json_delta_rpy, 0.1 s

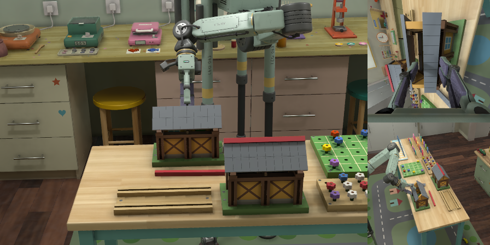R 503 -383 160, 66 -26 -71, -66 26 -71, 49. Base. Camera 2033 -976 831, -85 32 -41, 37 93 -3

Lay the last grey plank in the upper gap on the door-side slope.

{"arm": {"position": {"x": 5.1, "y": 7.0, "z": 6.8}, "rotation": {"roll": -0.3, "pitch": 1.3, "yaw": 2.1}, "grip": 0.48}}
